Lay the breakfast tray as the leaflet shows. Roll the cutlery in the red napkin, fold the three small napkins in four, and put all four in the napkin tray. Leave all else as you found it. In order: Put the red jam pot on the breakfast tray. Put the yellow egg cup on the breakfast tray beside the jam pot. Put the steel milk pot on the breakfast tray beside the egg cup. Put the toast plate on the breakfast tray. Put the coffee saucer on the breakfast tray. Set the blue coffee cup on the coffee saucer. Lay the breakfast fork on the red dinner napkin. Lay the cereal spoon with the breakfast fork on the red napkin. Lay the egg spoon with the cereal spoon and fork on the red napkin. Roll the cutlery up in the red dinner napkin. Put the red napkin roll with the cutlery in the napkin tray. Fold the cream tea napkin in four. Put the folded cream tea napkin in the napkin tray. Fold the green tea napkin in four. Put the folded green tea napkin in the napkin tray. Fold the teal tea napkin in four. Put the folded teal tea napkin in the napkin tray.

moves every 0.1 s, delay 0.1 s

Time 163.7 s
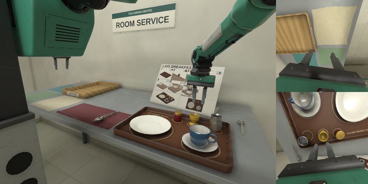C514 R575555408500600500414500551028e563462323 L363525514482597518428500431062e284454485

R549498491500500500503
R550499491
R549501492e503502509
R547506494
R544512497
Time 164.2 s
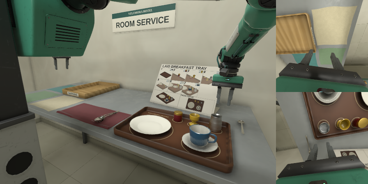C514 R601555404499600500414499551031e565463327 L363525514482597518428500431062e284454485

R538519501500500499500
R532522503
R526521504
R521519504
R515514503
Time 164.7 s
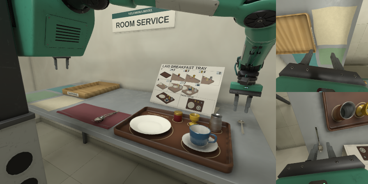C514 R620567405499600500414499551031e567473338 L363525514482597518428500431062e284454485

R510509502
R505504501
hold
hold
hold
hold
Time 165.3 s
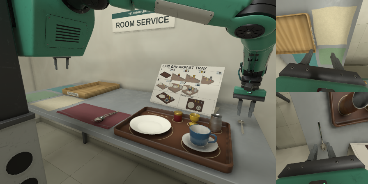C514 R623570406500600500414500551031e567475342 L363525514482597518428500431062e283454485

hold
hold
R498498499
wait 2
R499499500
R499500500500500500497
R499507499
